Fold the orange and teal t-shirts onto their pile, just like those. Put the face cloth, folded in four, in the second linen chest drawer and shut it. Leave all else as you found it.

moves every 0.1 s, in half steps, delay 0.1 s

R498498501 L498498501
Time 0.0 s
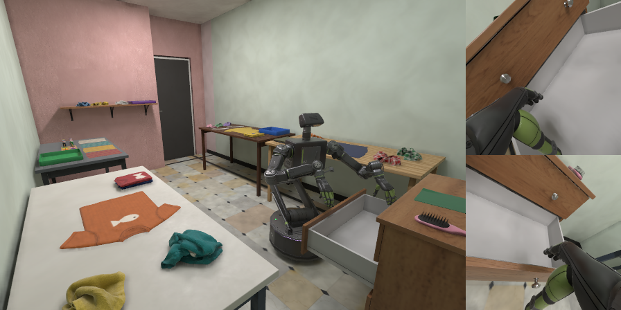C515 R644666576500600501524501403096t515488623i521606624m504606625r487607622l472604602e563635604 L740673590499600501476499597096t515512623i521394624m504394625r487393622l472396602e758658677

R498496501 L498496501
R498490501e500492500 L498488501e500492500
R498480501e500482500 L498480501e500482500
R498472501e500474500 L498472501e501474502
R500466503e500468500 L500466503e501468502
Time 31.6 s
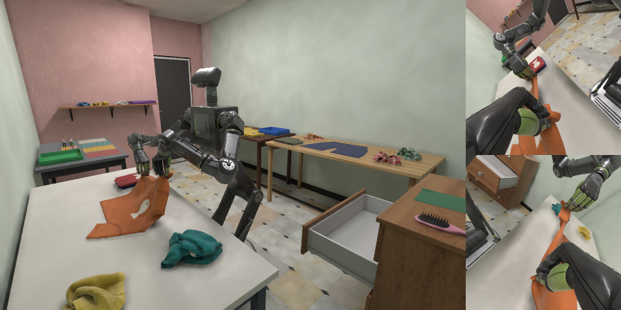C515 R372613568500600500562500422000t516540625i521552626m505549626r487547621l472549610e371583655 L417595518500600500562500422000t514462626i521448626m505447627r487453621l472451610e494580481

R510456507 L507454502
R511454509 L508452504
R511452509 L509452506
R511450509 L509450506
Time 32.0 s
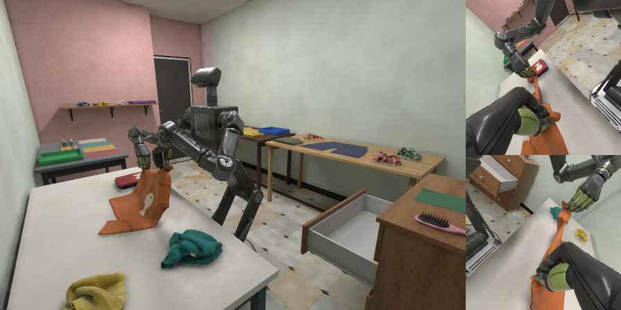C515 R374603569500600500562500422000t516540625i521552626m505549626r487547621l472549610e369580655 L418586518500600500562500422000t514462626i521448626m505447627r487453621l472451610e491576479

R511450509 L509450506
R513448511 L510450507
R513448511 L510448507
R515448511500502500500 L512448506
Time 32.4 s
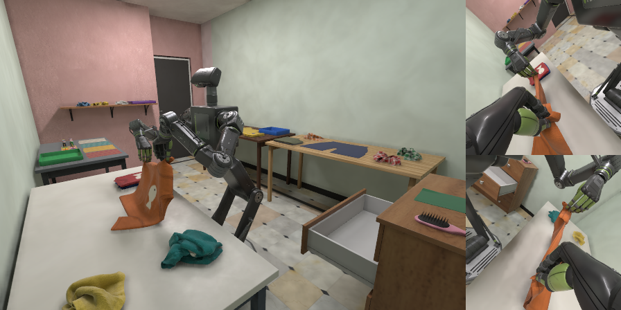C515 R376592571500600500562500422000t516540625i521552626m505549626r487547621l472549610e367576655 L419575520500600500562500421000t514462626i521448626m505447627r487453621l472451610e488571477

R515448511 L513448508
R514448512 L513448508
R514450512 L513450508
R515450511 L513450508
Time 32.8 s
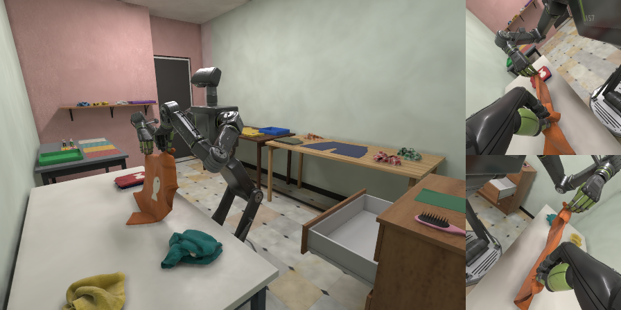C515 R378581574500600500562500421000t516540625i521552626m505549626r487547621l472549610e365572654 L421564521500600500562500421000t514462626i521448626m505447627r487453621l472451610e484565475

R517450513 L514450509e489464491
R517452513 L514452509e498456487
R517452513 L514454509e499460488
R517454513 L514454509501498502500
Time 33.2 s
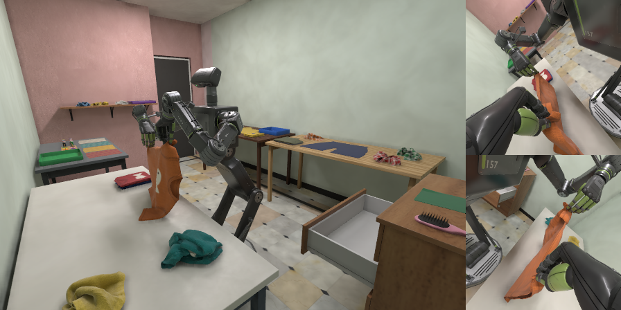C515 R381571576500600500562500421000t516540625i521552626m505549626r487547621l472549610e362567653 L424554523501600500562499421000t514462625i521448626m505447627r487453621l472451610e482557473

R517456513 L515454511
R517458513500500500500 L515458511
R517458513 L515460511e496464495
R518458514 L517460510e509456491
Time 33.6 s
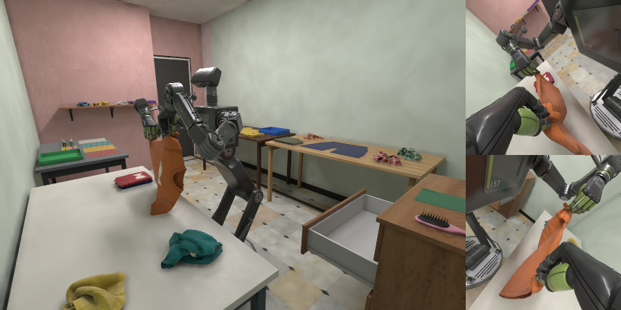C515 R384563578500600500562500421000t516540625i521552626m505549626r487547621l472549610e360563651 L426546525500600500562500422000t514462625i521448626m505447627r487453621l472451610e480551472

R518460514 L518460511e504460495
R518462514 L519462513e494470499
R517466513e492472503 L518464511e494474499
R517466513e493464515 L518466511
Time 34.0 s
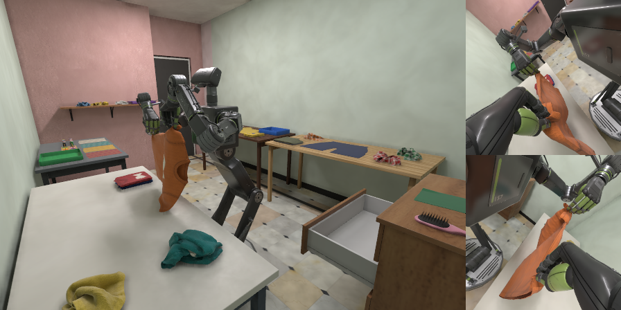C515 R388554582500600500562500421000t516540625i521552626m505549626r487547621l472549610e358558650 L430537527500600500562500422000t514462625i521448626m505447627r487453621l472451610e480542471

R517466513 L517468513
R517470513 L517470513
R517472513 L518472511
R517474513 L518472511
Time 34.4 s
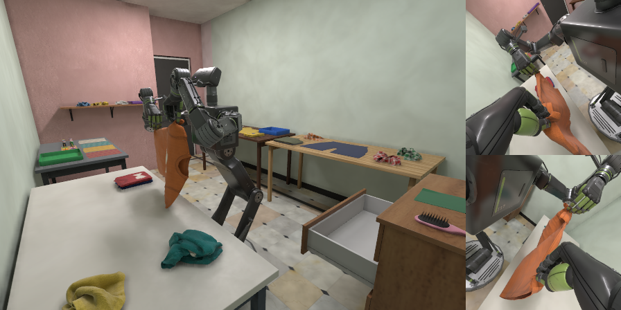C515 R391547584500600500562500421000t516540625i521552626m505549626r487547621l472549610e357552651 L433530530500600500562500422000t514462625i521448626m505447627r487453621l472451610e479537471

R517476513 L517474513
R514476512 L517476513
R514478512 L515480511
R513480511 L514480509
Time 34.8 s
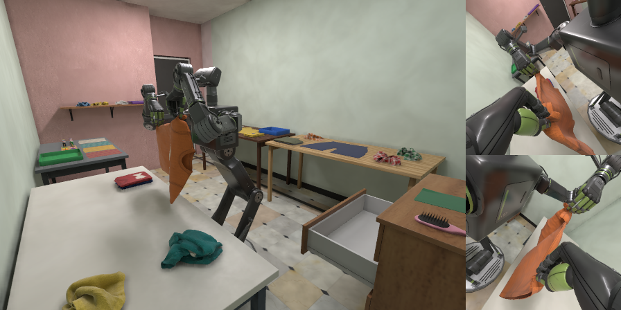C515 R394542587500600500562500421000t516540625i521552626m505549626r487547621l472549610e356548650 L436525532500600500562500422000t514462625i521448626m505447627r487453621l472451610e478532471

R514482509 L514480509
R511484509 L514484509
R509490506
R504494502 L506496501
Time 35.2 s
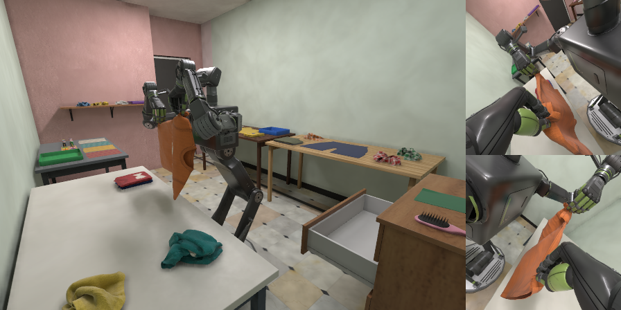C515 R396539588500600500562500421000t516540625i521552626m505549626r487547621l472549610e356545650 L439522534500600500562500422000t514462625i521448626m505447627r487453621l472451610e478529472

hold
L503498500
hold
hold
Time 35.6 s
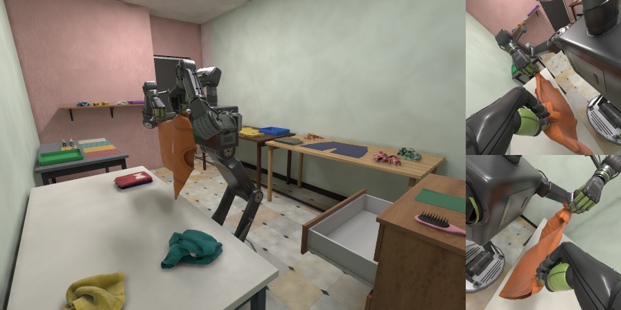C515 R396539588500600501562500421000t516540625i521552626m505549626r487547621l472549610e356545649 L439522534500600500562500422000t514462625i521448626m505447627r487453621l472451610e478529472

hold
hold
hold
hold
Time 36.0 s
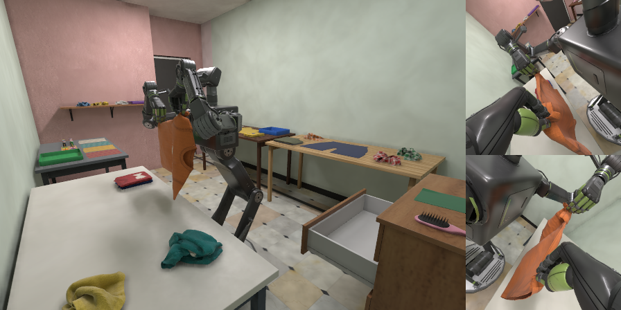C515 R396539588500600501562500421000t516540625i521552626m505549626r487547621l472549610e356545649 L439522534500600500562500422000t514462625i521448626m505447627r487453621l472451610e478529472

hold
hold
hold
hold
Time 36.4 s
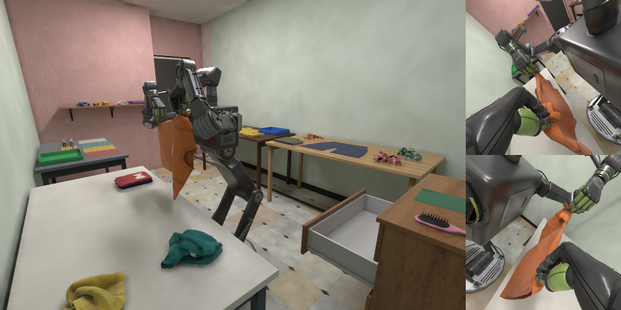C515 R396539588500600501562500421000t516540625i521552626m505549626r487547621l472549610e356545649 L439522534500600500562500422000t514462625i521448626m505447627r487453621l472451610e478529472

hold
R494502495498500501500 L495500494
R486504488 L487502489498500501500e512498496
R482506486498500501500 L482506486e515496497
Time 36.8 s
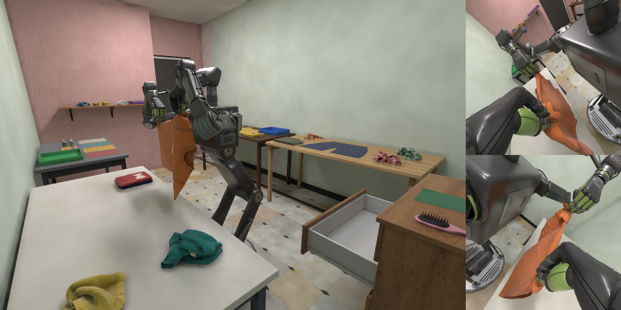C515 R395539587500600500562500421000t516540625i521552626m505549626r487547621l472549610e356545649 L438522533500600500562500422000t514462625i521448626m505447627r487453621l472451610e478529472

R482506486 L483506483498500501500e510500497
R481508484498500504500 L483506483e503508498
R480508483 L480508483498500504500e502508499
R479510481 L477510482
